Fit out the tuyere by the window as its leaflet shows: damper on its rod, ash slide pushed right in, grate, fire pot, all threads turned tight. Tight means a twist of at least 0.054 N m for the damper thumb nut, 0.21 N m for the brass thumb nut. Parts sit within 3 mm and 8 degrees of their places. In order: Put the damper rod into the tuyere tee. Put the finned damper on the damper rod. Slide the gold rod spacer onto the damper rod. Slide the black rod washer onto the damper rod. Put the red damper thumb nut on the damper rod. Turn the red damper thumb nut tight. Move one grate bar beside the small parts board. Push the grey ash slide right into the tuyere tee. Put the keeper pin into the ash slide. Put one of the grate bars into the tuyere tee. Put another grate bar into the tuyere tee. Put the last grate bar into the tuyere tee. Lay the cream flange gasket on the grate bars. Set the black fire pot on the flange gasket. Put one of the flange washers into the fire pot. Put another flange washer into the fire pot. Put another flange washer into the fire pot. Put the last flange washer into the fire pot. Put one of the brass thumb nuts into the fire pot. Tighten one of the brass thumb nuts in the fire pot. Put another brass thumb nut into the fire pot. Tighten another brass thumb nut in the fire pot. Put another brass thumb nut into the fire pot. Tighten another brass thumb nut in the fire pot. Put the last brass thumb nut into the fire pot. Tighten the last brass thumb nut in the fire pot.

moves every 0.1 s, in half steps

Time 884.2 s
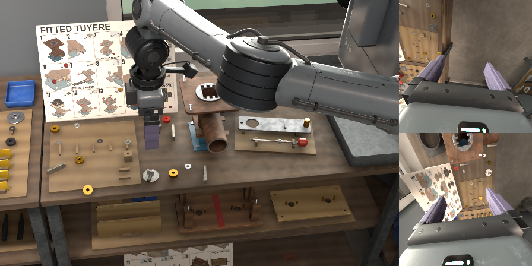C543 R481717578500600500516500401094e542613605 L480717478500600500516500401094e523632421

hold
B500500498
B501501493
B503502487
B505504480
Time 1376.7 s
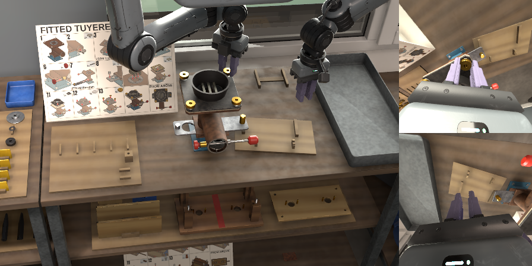C543 R584772574500600500409500460018e654661582 L530769598500600500580500441026e466708542

L500502500502600500500
L500502500502594500510
L500502500500578502507e507498514
L500502500500556502500
L500502500500528500500
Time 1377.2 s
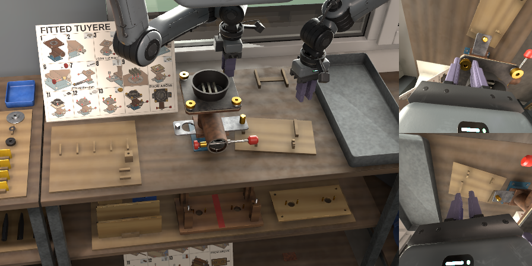C543 R584772574500600500409500459018e653661582 L530770598500600500514500401035e468708546

hold
hold
L500498500
hold
hold
hold
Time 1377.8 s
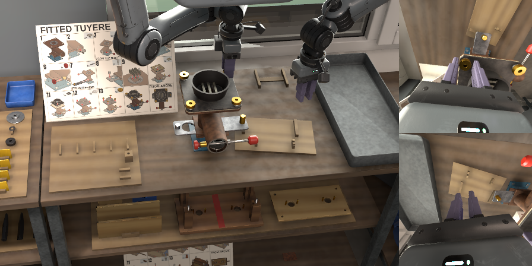C543 R584772574500600500409500459018e654661582 L530770598500600500511500401033e468708546

L500500500500480500500
L500500500500454500500
L500502500500428500500
L500502500500408500500
L500500500500400500500
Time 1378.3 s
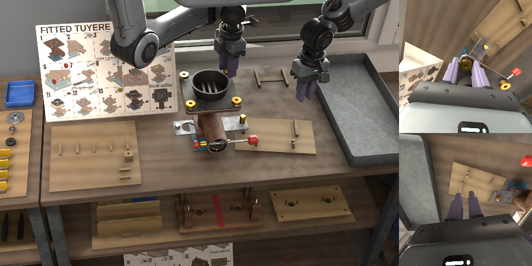C543 R584772574500600500409500459018e654661582 L530770598500600500559500419033e466708544

L500500500500400500500
L500500500502400500500
L500500498502400500500
L500500500500400500500
L500500500500400500500
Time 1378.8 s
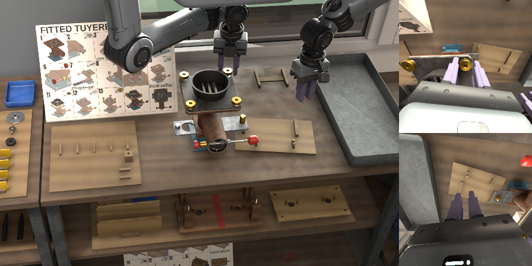C543 R584772574500600500409500459018e654661582 L530770598500600500600500504033e463709540

L500500500500400500500
L498500500500400500500
L500500500502400500500
L500500500502400500500
L500500500500400500500
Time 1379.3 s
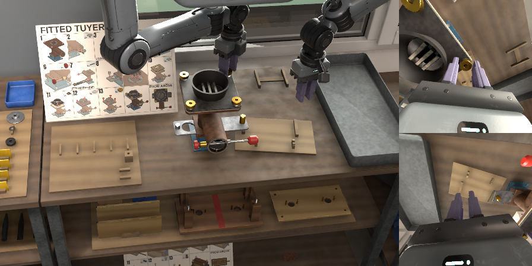C543 R584772574500600500409500459018e654661582 L529770598500600500553500585033e461709539

L500500500500400500500
L500500500500400500500
L500502500500400500500
L500500500500400500500
L500500500500400500500
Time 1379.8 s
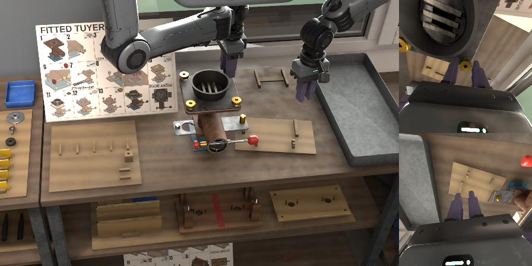C543 R584772574500600500409500460018e653661582 L529770598500600500459500591033e462709540

L500500500500400500500
L500500500500400500500e517498513
L502500500500400500500
L502500500500404500467
L498500500500422500500
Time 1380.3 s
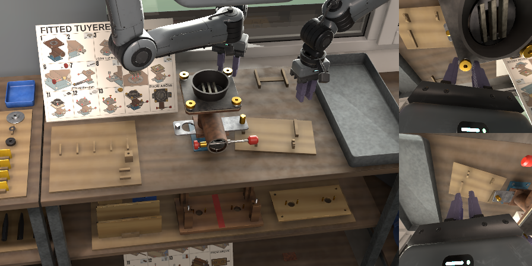C543 R584772574500600500409500459018e653661582 L529770598500600500402500518033e466708542

L500500500500446500500
L500500500500470500500
hold
hold
hold
hold
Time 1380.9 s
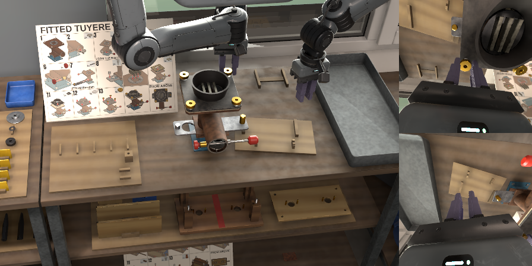C543 R584772574500600500409500459018e653661582 L530770598501600500400501492027e467708543

L500500500500524500500
L500500500500548502500
L500500500500572502500
L500500500500594500500
L500500500500604500500
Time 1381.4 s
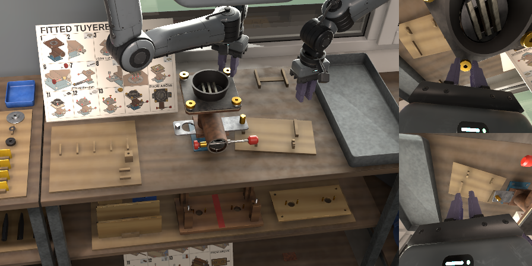C543 R584772574500600500409500459018e653661582 L530770598500600500415500553027e465708541

L500500500500604500500
L500502500500602500500
L500502500500604500500
L500502500500604500500
L500502500502602500500
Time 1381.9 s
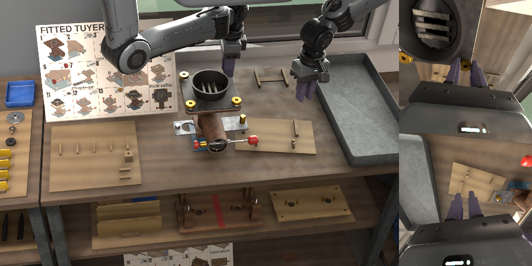C543 R584772574500600500409500459018e653661582 L529770598500600500499500600027e462709539

L500502500502602500500
L500502500500604500500
L500502500500604500500
L500502498502602500500
L500502498502602500500
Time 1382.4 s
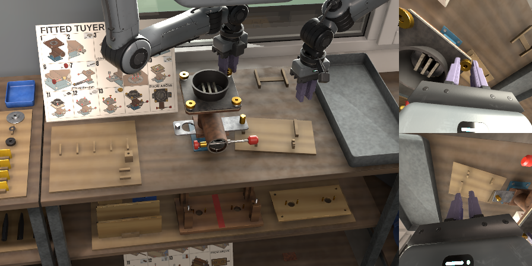C543 R584772574500600500409500459018e653661582 L530770599500600500584500555027e462709539

L500502498500602500500
L500502498500602500500
L500502498500604500500e504500506
L500502498500604500500
L500502498500602500500
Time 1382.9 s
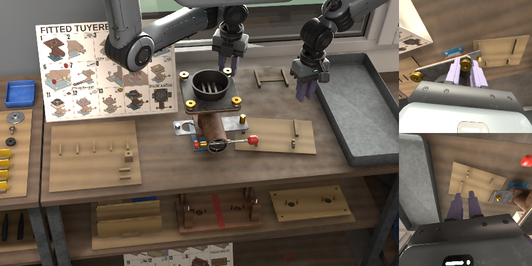C543 R584772574500600500409500459018e653661582 L530770599500600500591500459027e464708541

L498502498500602500500
L498502498500604500500
L498502498500604502500
L498502500500598502510
L498502500500580500506e505498516
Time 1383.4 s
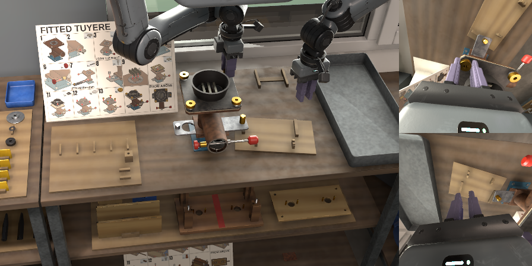C543 R584772574500600500409500460018e653661582 L530770598500600500519500402027e468708547

L498502500502558500500
L498502500502530500500
hold
L500500500500500500500
hold
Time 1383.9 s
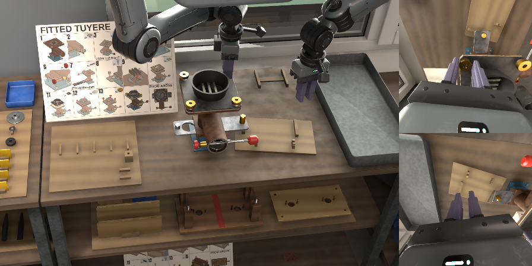C543 R584772574500600500409500459018e653661582 L530770598501600500498500400033e468708548

hold
hold
L500498500500478500500
L500500500500452500500
L500500500500428500500
L500500500500410500500
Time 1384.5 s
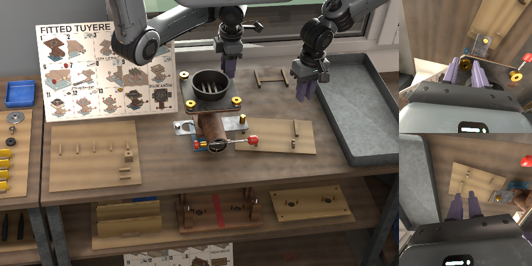C543 R584772574500600500409500459018e653661582 L530770598500600500532500405033e467708546

L500500500500402500500
L500500500500400500500
L500500500500400500500
L500498500502402500500
L500498500502402500500
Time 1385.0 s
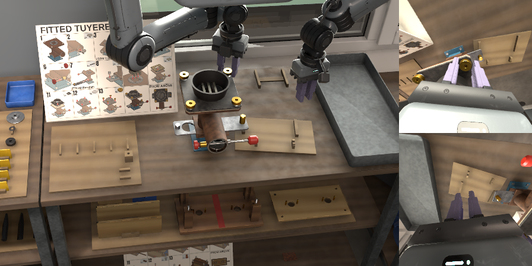C543 R584772574500600500409500459018e653661582 L530770598500600500596500472033e464708541

L500500500500400500500
L500500500500400500500
L500500498500402500500
L500500500500402500500
L500500500500402500500
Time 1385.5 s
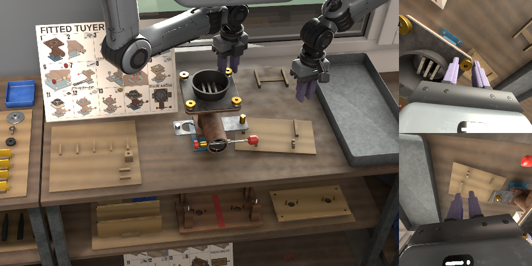C543 R584772574500600500409500459018e653661582 L530770598500600500577500563033e462709539

L500500502502400500500
L500500500500400500500
L500500500500402500500
L500500500500402500500
L498500500500400500500
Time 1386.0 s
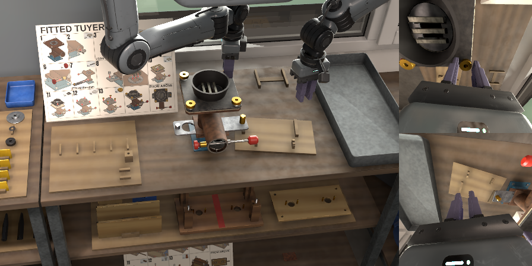C543 R584772574500600500409500460018e653661582 L530770598500600500492500600033e462709539

L500500500500400500500
L502500500500400500500
L502500500500402500500e515500513
L500500500500402500500
L500498500500404500467
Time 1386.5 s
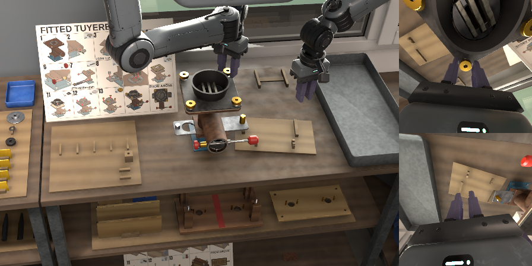C543 R584772574500600500409500460018e653661582 L530770598501600500413500550033e465709541

L498500500500422500500
L500500500500444500500
L502500498498470500500
hold
hold
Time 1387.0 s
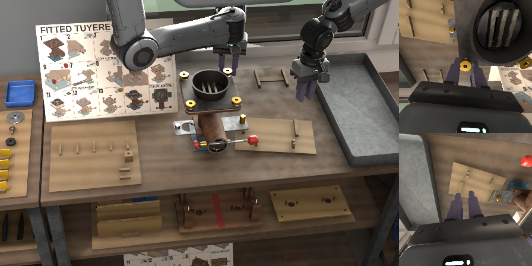C543 R584772574500600500409500460018e654661582 L530770598501600500400501507027e467708542

hold
hold
L500500500500522502500
L500500500500546502500
L500500500500570500500
L500500500500590500500
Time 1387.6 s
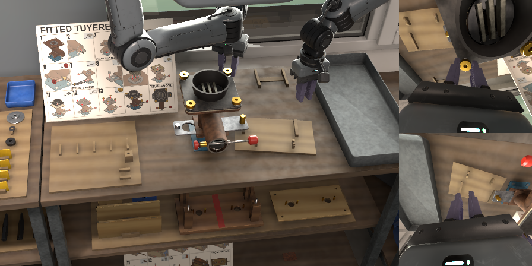C543 R584772574500600500409500459018e653661582 L530770598500600500408501539027e465708542

L500500500500598500500
L500500500502600500500
L500500500502600500500
L500500500500598500500
L500500500500598502500
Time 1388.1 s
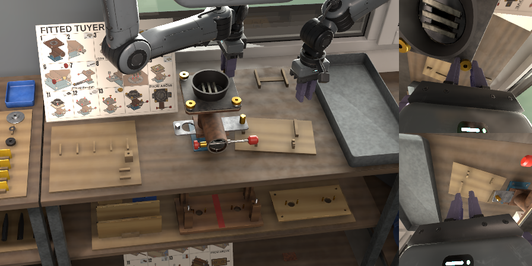C543 R584772574500600500409500459018e654661582 L529770598500600500470500595027e462709539

L500500500502598500500
L500500500502598500500
L500500500500598500500
L500500500500598500500
L500500500502598500500
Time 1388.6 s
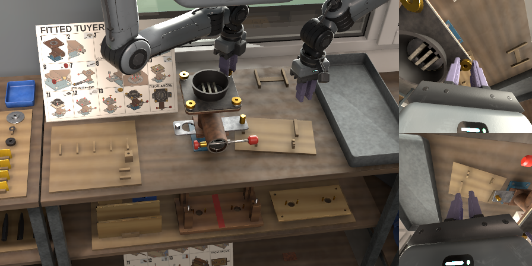C543 R584772574500600500409500460018e654661582 L530770598500600500568500573027e462709539

L500500498502598500500
L500500498500598500500
L500500498500598500500
L500500498500598500500
L500500498500598500500e504500506
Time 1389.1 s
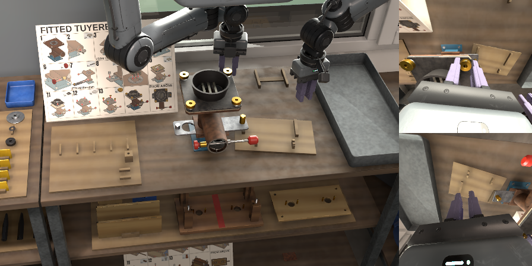C543 R584772574500600500409500459018e654661582 L530770598500600500599500487027e464709541

L500500498500598500500
L500500498500598500500
L498500498500598500500
L498500500500600500500
L498500500500596502510
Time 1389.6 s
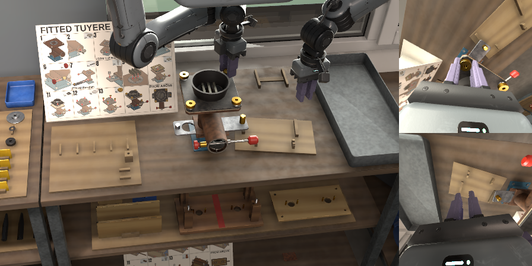C543 R584772574500600500409500460018e654661582 L530770598501600500555500416027e467708545

L498500500500576502506
L498500500500554500500
L498500500500530500500
hold
hold
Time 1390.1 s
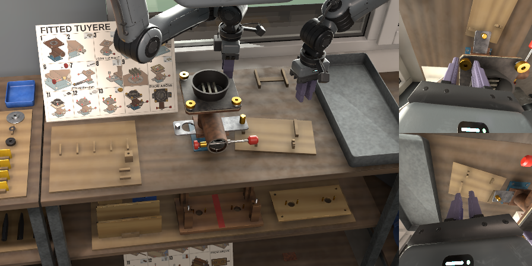C543 R584772574500600500409500459018e653661582 L529770598500600500503500400033e469707548

hold
hold
hold
L500500500500478500500
L500500500500452500500
L500500498500428500500
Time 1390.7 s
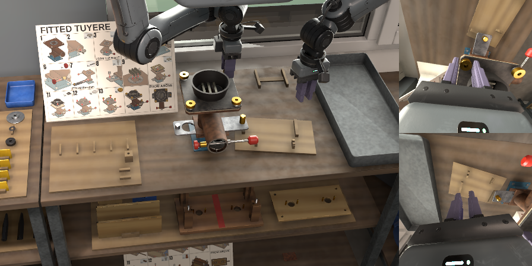C543 R584772574500600500409500460018e653661582 L529770598500600500521500402033e468708547

L500500498502410500500
L500500500502402500500
L500500502500400500500
L500500500500400500500
L500500498500400500500
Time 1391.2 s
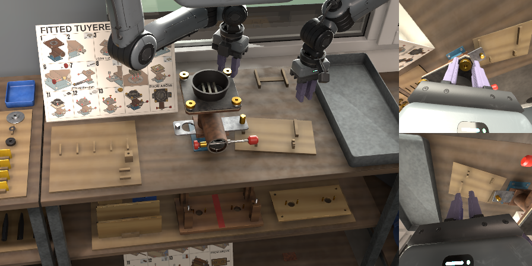C543 R584772574500600500409500460018e653661582 L530770598500600500591500459033e465708542

L498500500502400500500
L500500500502400500500
L500498500500400500500
L500500500500400500500
L500500500500400500500
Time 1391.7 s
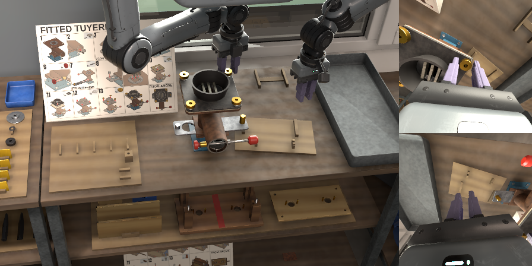C543 R584772574500600500409500460018e653661582 L529770598500600500585500552033e462709540

L500498500502400500500
L500500500502400500500
L500500502500400500500
L500500500500400500500
L500500498500400500500
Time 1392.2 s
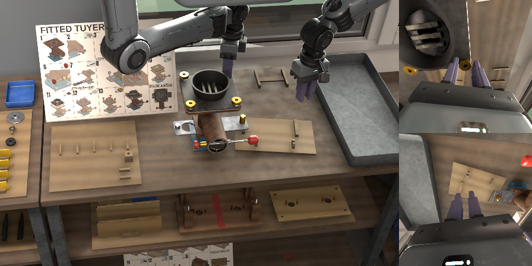C543 R584772574500600500409500460018e653661582 L530770598500600500504500600033e461709539

L500500500500402500500
L500500500500402500500
L500500500500400500500e513500511
L500500500500400500500
L502498500500400500500
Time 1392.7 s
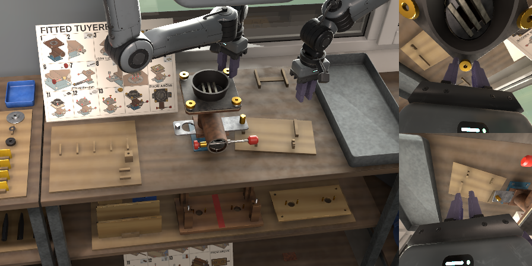C543 R584772574500600500409500460018e653661582 L529770598500600500420500560033e464709541

L500498500500404500467
L500500500500422500500
L500500500500444500500
L500500500500470500500
hold
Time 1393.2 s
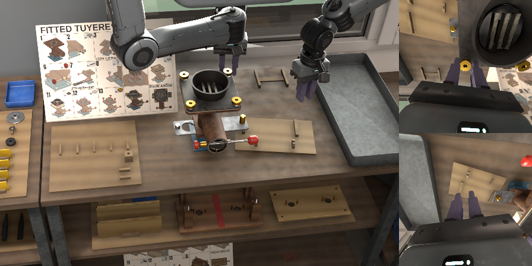C543 R584772574500600500409500460018e654661582 L530770598501600500400501501027e467708543

hold
hold
hold
L500500502500522502500
L500500502500548502500
L500500502500572500500
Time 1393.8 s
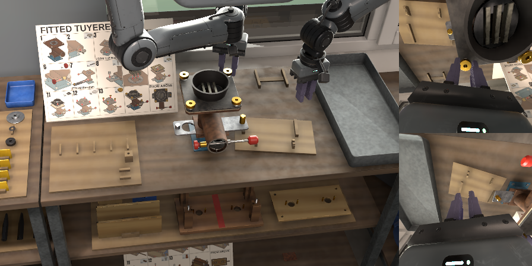C543 R584772574500600500409500459018e653661582 L530770598500600500403500524027e466708543

L500500502500592500500
L500500500502602500500
L500502500502602500500
L500502500500602500500
L500502500500602500500
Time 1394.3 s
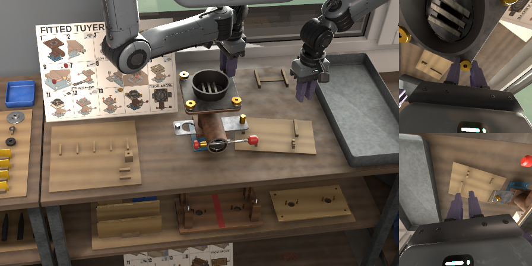C543 R584772574500600500409500459018e654661582 L529770598500600500464500593027e462709540

L500502500500602500500
L500502500500602500500
L500502500500602500500
L500502500502602500500
L500502500502602500500
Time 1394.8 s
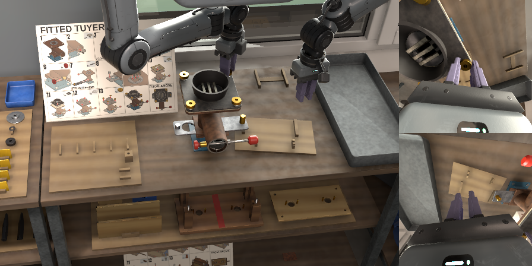C543 R584772574500600500409500460018e654661582 L529770598500600500558500581027e462709539

L500502498500602500500
L500502498500600500500
L500502498502600500500
L500502498502602500500
L500502498500600500500e504500506
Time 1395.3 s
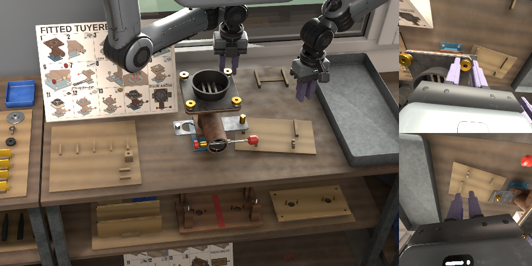C543 R584772574500600500409500459018e654661582 L530770599500600501600500497027e463709541

L500502498500600500500
L500502498500602502500
L498502498500602502500
L498502498500600500500
L498502500500600500500
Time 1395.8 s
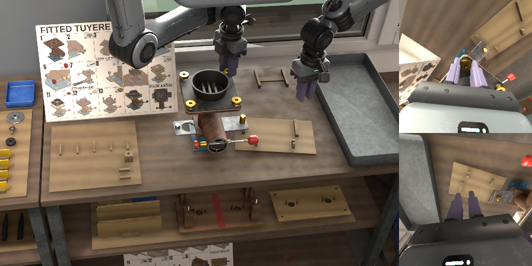C543 R584772574500600500409500460018e654661582 L530770598501600500553500415027e466708544

L498502500500596502510
L498502500500578502507e507498514
L498502500500556500500
L498502500500530500500
hold
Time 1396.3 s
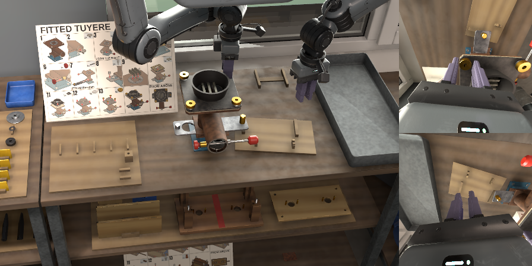C543 R584772574500600500409500459018e653661582 L529770598500600500501500400033e468708548

L502498500
hold
L502500500500500500500
hold
hold
hold
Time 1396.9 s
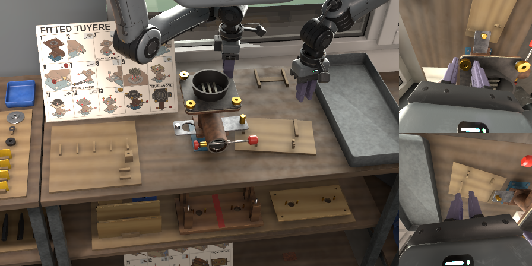C543 R584772574500600500409500459018e654661582 L530770598500600500501500400033e468708548

L500500500500478500500
L500500500500452500500
L500500498500428500500
L500500500500408500500
L498500500500400500500
